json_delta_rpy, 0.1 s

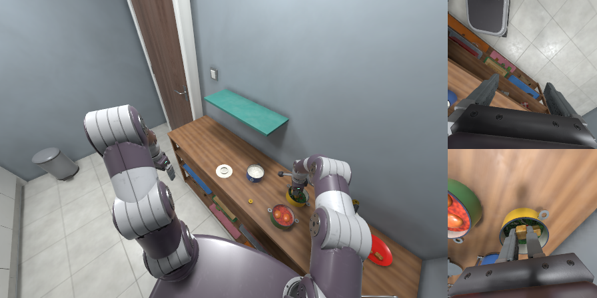R 556 -227 77, 2 -17 -98, 100 9 1, 21. L 322 433 267, 0 0 -100, 0 100 0, 94. Base. Camera 19 27 865, 66 22 -72, 31 -95 0

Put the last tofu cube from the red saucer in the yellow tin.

{"right": {"position": {"x": 0.1, "y": 0.4, "z": -6.9}}}
